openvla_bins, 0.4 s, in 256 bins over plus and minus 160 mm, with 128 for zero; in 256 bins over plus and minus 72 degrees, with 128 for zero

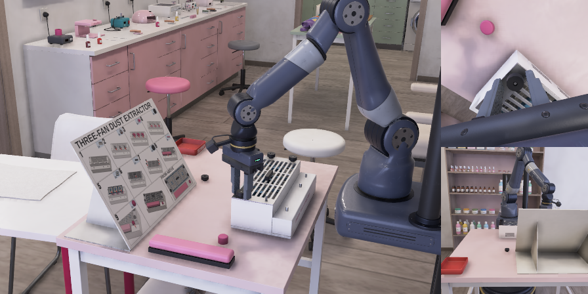R 55 115 1420, -1 93 36, -61 -29 73, 36. Base. Camera 718, 2 -94 -35

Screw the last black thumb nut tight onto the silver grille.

125 105 130 128 123 127 84 128 128 128
